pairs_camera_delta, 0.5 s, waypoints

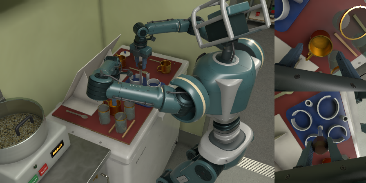R 19 -140 1473, 2 77 64, 80 37 -47, 33. L -116 31 1387, 0 78 62, 7 62 -78, 80. Base. Camera 1007, -1 -78 -63

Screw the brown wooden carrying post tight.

R: position x=+0 y=+1 z=-2 rotation rx=+0.8 ry=+47.5 rz=+38.3 grip=-6 | L: position x=+0 y=+0 z=+0 | base forward=+0 left=+0 turn_left=+0.0
